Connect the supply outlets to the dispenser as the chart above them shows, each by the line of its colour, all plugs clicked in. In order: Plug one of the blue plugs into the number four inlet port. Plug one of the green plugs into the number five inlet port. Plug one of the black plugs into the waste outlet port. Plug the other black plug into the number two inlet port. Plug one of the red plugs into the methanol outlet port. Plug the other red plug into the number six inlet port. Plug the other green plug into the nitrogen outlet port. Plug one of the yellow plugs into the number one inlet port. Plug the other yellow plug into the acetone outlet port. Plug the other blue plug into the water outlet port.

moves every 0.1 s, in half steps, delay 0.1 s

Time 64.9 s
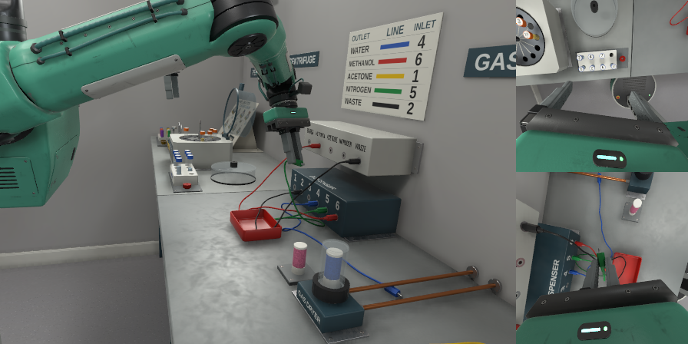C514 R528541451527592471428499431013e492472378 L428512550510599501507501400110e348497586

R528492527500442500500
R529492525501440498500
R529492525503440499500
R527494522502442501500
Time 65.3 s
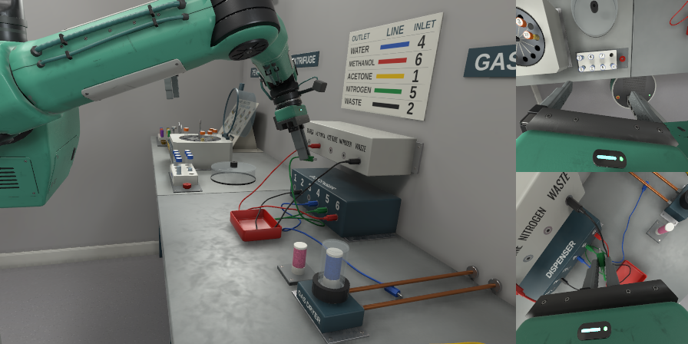C514 R535540458537592486465499406013e493473376 L428512550510599501507501400110e348497586

R530496521500442500500
R531496519500442500500e506514490
R530498517500446500500
R525498513500452500500
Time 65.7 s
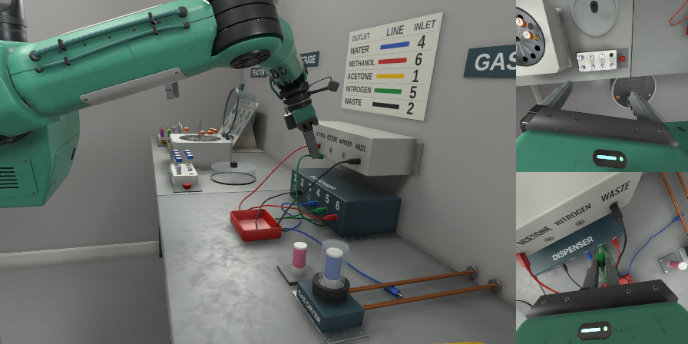C514 R542540463539592503509499400013e494476373 L428512550510599501507501400110e348496586

R522498509501466498500
R525498508503482499500
R521500507502492501500
hold
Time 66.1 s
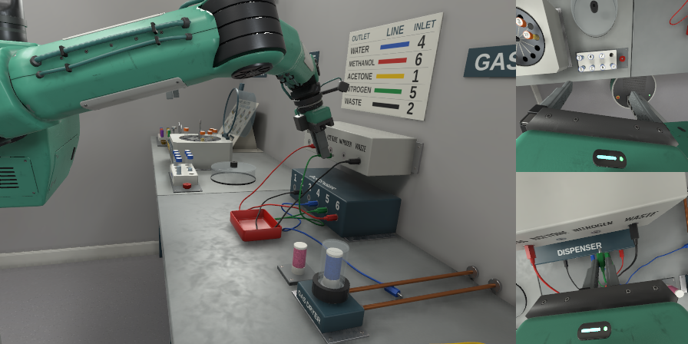C514 R548540466537592512531499405013e496480371 L428512550510599501507501400110e348496586

hold
hold
hold
hold
R514498502
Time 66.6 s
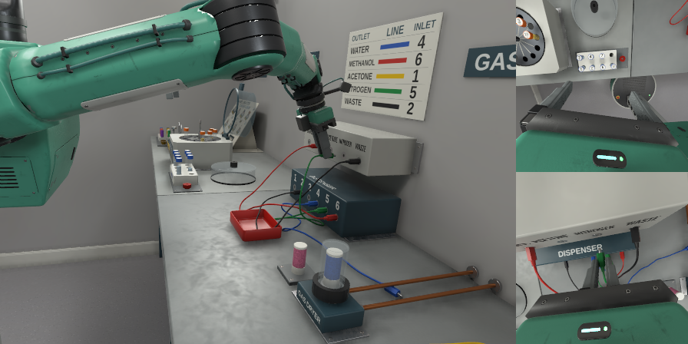C514 R548540466537592512531500405013e496481372 L428512550510599501507501400110e348496586

R527498507
R525500508
R519500506
R518496503
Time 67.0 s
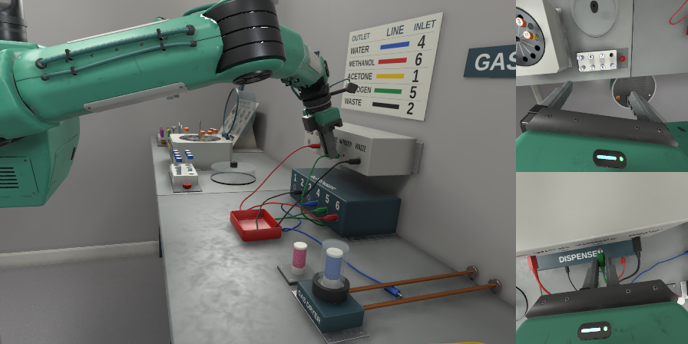C514 R553540468537592512531500405013e496482375 L428512550510599501507501400110e348496586

R518496503
R522498505
R524500506
hold
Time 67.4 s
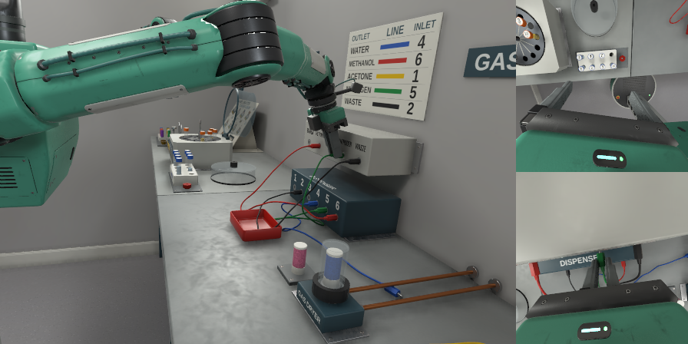C514 R556540468536593511531499405013e496483378 L428512550510599502507501400110e348496586

hold
R507500499502500494500
R498500495
hold
